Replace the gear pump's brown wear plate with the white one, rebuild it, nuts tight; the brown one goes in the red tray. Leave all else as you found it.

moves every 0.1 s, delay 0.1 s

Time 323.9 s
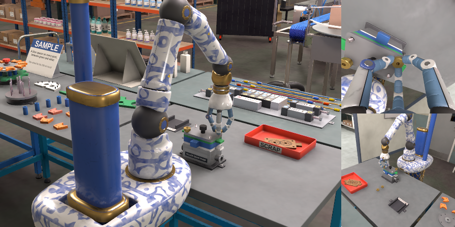C521 R548659630500600500561500421019t500482647i515509646m485509646e504545586

R501500500500550500500t500507497i493495497m506494497
R501500500500534499500t500499500i500499500m501500500
R500499500500509499500i501500500m499500500
R500498500500481500500t500498500i502501500m499501500
R501498500500460500500t500498500m498501500
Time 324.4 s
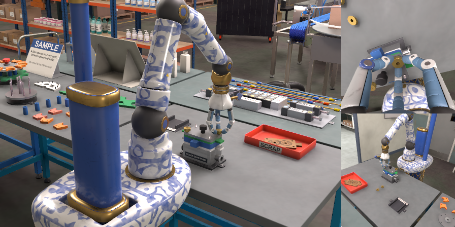C521 R548659630501600500510500400023t500480647i517510646m484510646e503545587

R500498500500447500500t500498500i502501500m498501500
R500498500500441500500t500498499m498501499
R500497500500440500500i501500500
R500497500500440500500t500498500i501500500m499500500
R500498500500440500500t500499500m499500501
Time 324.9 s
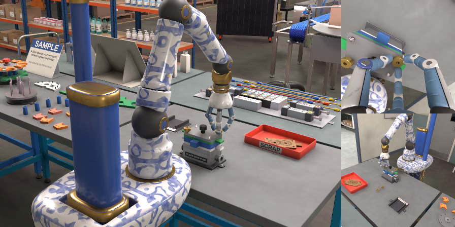C521 R548658630500600500588500453028t500478646i519511646m481511645e505544584

R500498500500440500500
R500498500500440500500i501501500
R500498499500440499500
R500499500500440500500
R500500500499439500500
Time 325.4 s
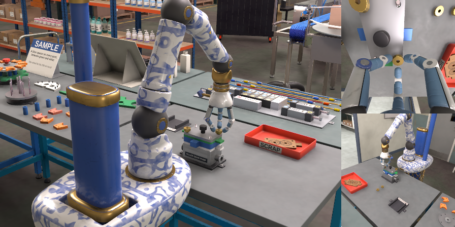C521 R548657630501600501582499557030t500477646i520512646m480511646e507544581

R500500500499439500500
R500500500500440500500
R500501500500440500500
R500502500500440500500
R499502500500440500500
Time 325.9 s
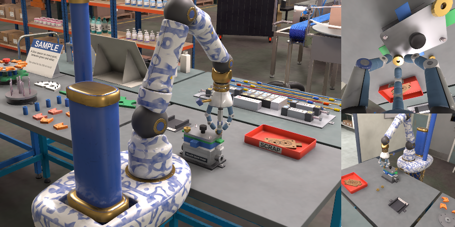C521 R548657630500600500487500599030t500477646i520512646m480511646e509544580

R499502500500440500500
R500502500500440500500
R501502500500440499500
R500502500501440499500
R500501500500448500500t500505500i497498500m504498500
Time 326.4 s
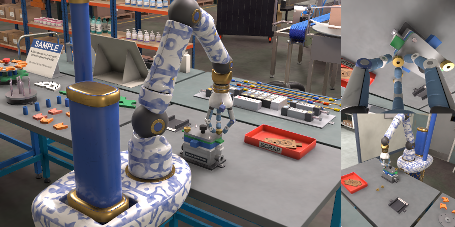C521 R548658630501600500406501534030t500477646i520512646m480511646e512545578

R500501500500465500500
R500501500500481500500i497498500m504498500
Rt500505500i496498500m504497500
Rt500499500i496498500m500500499
Rt500503499i497498499m504498498
